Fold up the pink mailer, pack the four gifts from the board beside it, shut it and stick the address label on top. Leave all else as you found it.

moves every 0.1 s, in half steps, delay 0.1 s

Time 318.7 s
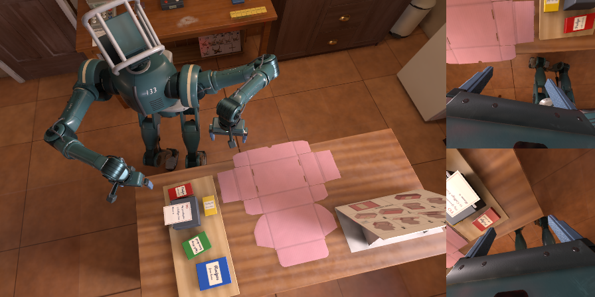C567 R411742311500600501400500507110e347704346 L504720352500600500400500506110e540687414

hold
R500496500 L500496500
R500482500e500482500 L500482500e500482500
R500466500e500464500 L500466500e500466500
R500452500e500454500 L500454500e498454501
R500448500e501454502 L500450500e498452501
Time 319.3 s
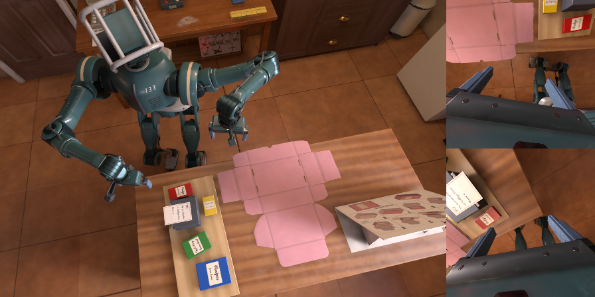C567 R411737311500600501400500507110e347700346 L504714353500600500400500506110e540683414

R500452500e500456500 L500450500e498454501
R500458500e500458500 L500456500e500458500
R500462500e500460500 L500462500e500460500
R500462500e500460500 L500462500e500460500
R500464500e500462500 L500464500e502462499
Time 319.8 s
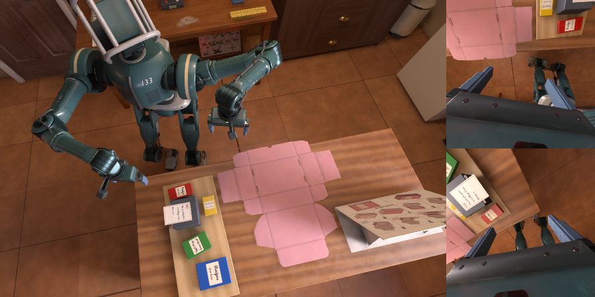C567 R411725311500600501400500508110e347688346 L504702353500600500400500506110e540671414

R500474500e497470500 L500474500e504472499
hold
hold
L500500500
hold
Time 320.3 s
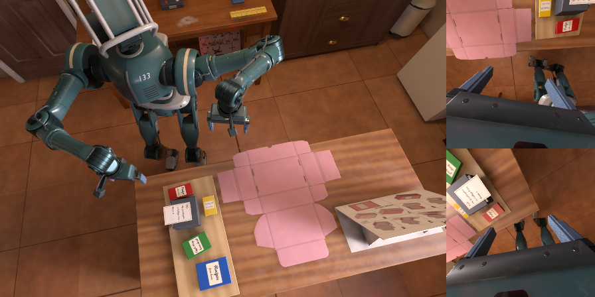C567 R411721311500600501400500507110e347682346 L504698352500600500400500506110e540665414

hold
R440498508521532485460e432498511 L491498491486490508460e501502519
R379496517542564470460e370516524 L484496484472478515460e507520534
R361492525554578462460e351540539 L478492486468474520460e516546533
R379488534554576459460e363550553 L482494488469478522460e516554533
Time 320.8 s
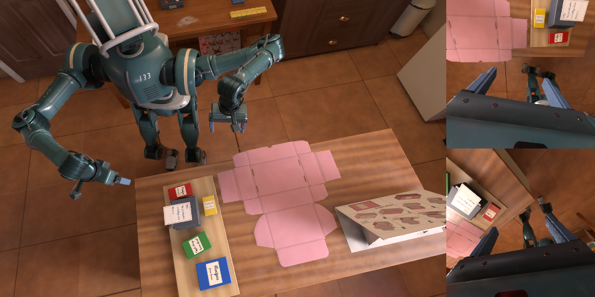C567 R395720313517597518408509537094e333683348 L502697350494599487400493497091e541667418

R406484537554574459460 L490498490470484524460e507542549
R424482539556572458460 L492498496470488526461e497532566
R443480533556570455467 L490498500471494528500e491524580
R460478523555568454500 L491502501471500528500e483522580
R478478511556566455500 L491506501471504528500
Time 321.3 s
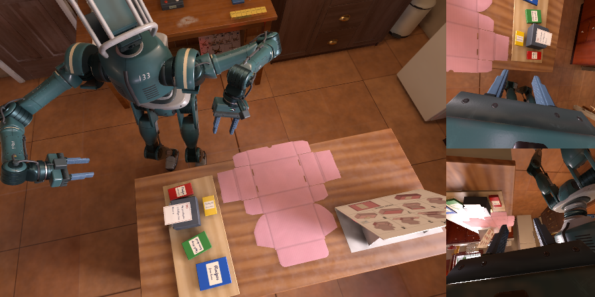C567 R373715322574561530462499593045e297699369 L498697349472585456407465492042e541678437

R492478499559564456500 L490506500468508528500
R501480484559564456500 L489504495466514529500
R506480474560566457500 L487504492464516528500
R509482464563564458500 L482502486464518528500
R510484459566562458500 L476500480464522528500
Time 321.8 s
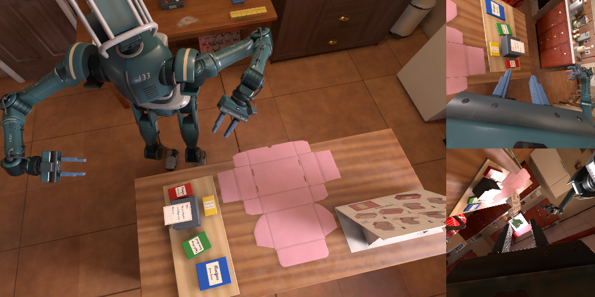C567 R373710319598520502508456589039e288707384 L495698348448560439418445515039e537688450

R509488454567562460500 L470498472467524526500
R505490452570560460500 L464498467470526524500
R502492457570558460500 L455496464477528519500
R498492462572556459500 L446496462484530512500
R492492469572554459500 L439500465492532503500
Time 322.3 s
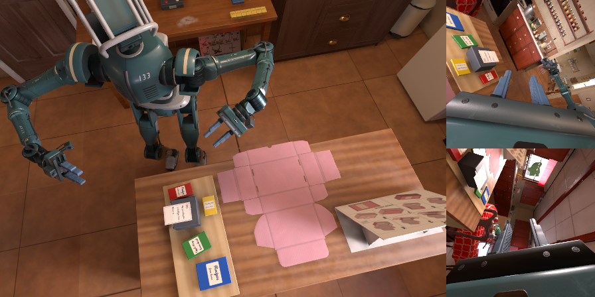C567 R374707307588500453518408534039e283708394 L485697339424530443439437549039e539700444

R488494476566550461500 L441502468500530497500
R489498488540532477500 L463500482502520496500
R495500496514512492500 L487500495
hold
hold
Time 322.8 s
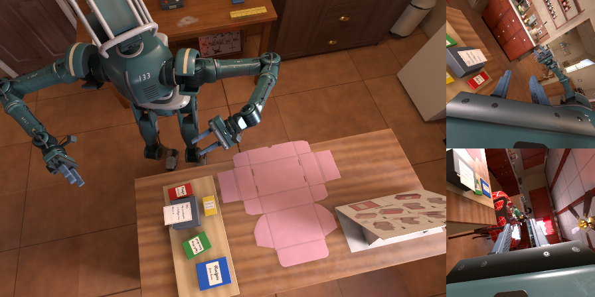C567 R372706303571505430500400493039e281699395 L475697334415530457448438560039e544697427

hold
hold
R502498499
hold
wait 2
R489498498529520482500e498478501 L477504495510510486500
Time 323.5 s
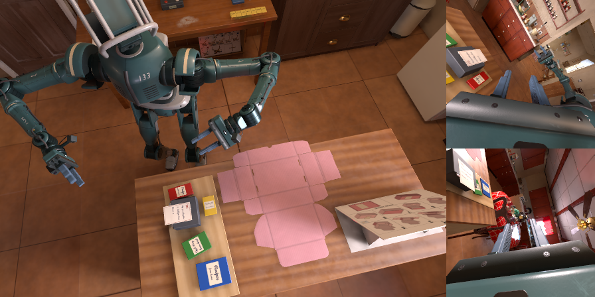C567 R373706303571505430500400493039e281699395 L475698334415530457448438559039e544697427

R479498498558542464500 L453510489521520471500
R468504503569552459500 L451516490530520459500
R461510511569554459500 L463520497534512451500
R458512520567556460500 L476522505537500442500
R454514525566558461500e502472496 L487522509537488435500
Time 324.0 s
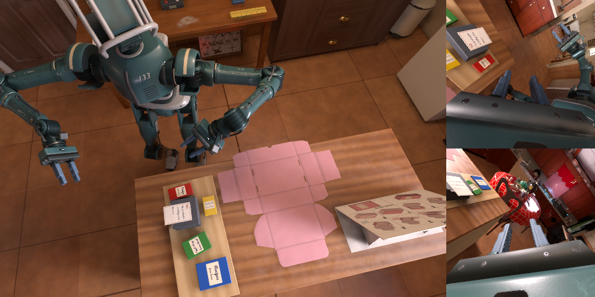C567 R365707304544528415459422453039e281691396 L465701333427565479436444552039e545692406

R450516533567560463500e504468495 L496516508532474431500
R447516543566564465500e507468493 L502508506525464428500e456446396
R450514555567566467500e509468489 L502498503514454429500e447438405
R455508564567566470500 L502490499502452437500
R459496578568566474500 L500492497498468462500
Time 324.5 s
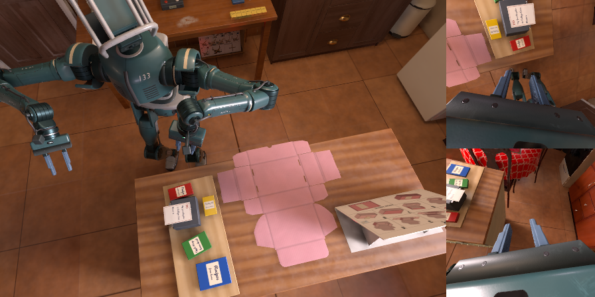C567 R352711316512570429413474459039e282683395 L465703334486598485402489517039e535680378

R469482591570564478500 L500496500498488487500
R480462603572562484500
R488452604566554490500e518454485
R494464568541534496500
R497486524516512498500
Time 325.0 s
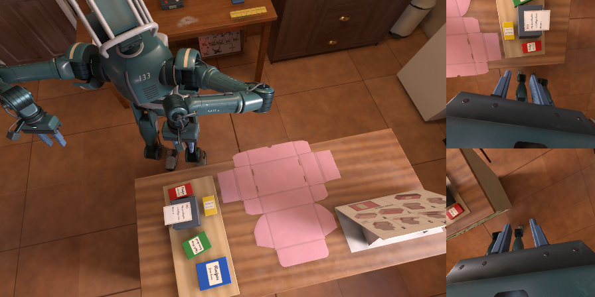C567 R345703341499598479400500505039e286674391 L465702334499598483400500507039e530675371

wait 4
R500500500
hold
hold
R500502500
hold
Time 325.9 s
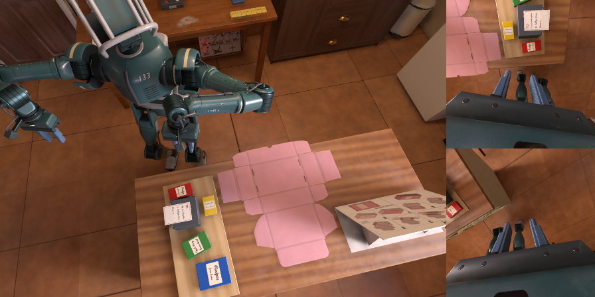C567 R345702342499598483400500507039e286672391 L465702334499598483400500507039e530675371

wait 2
B499501500
B498504502
B495509504
B492514505
R501498502 B490519506
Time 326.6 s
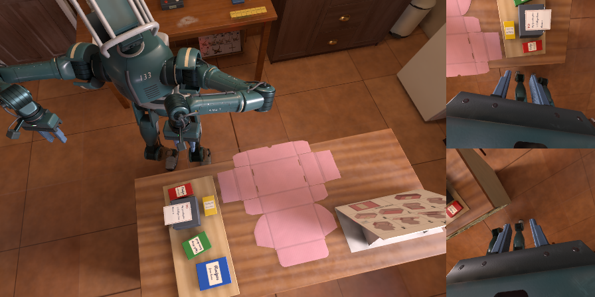C567 R348703343499598483400500506039e290672391 L468702335499598483400500507039e534675374

B488523508
L502500499 B485526510
B483529512
B482532512
B481535513
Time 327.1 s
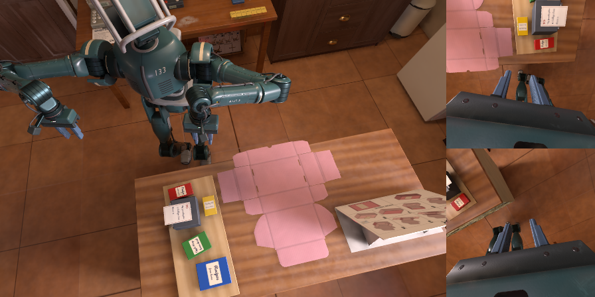C567 R365702348499598483400500502039e307672394 L486702344499598483400500503039e551675386

R502500499 B480537514
B479537514
B479537514
B479537514
B479536514
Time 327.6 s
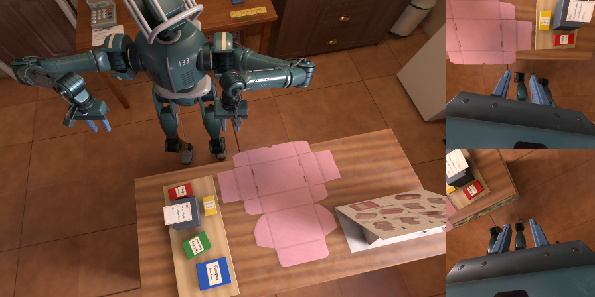C567 R390702355500598482400500497039e330672398 L511702358500598483400500498039e574675403

B480535513
B482532512
B484530511
B485526510
B487523508
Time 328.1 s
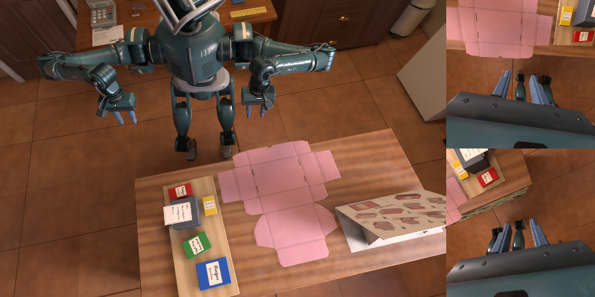C567 R411702363501598482400500493039e346672402 L530702370501598483400500494039e590675417

B490519507
B492515506
B495509504
B497505502
B500502501
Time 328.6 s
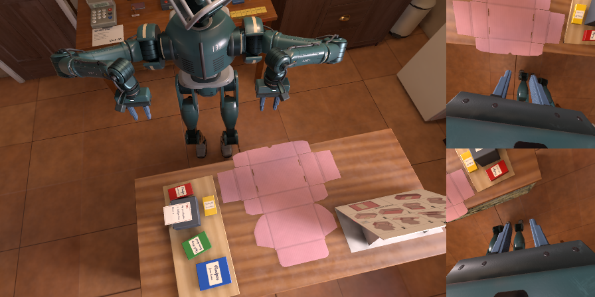C567 R422702367501598482400500490039e356672405 L542702378501598483400500491039e600675426

B503504501
B506509503
B508515505
B510519506
B512523507
